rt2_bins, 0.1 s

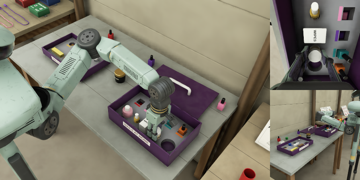R 579 -252 55, 0 0 -100, 100 5 0, 37. Base. Camera 96 -632 914, 48 51 -71, 73 -68 1

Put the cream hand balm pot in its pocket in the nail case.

0 128 128 128 128 128 128 156 128 128 128
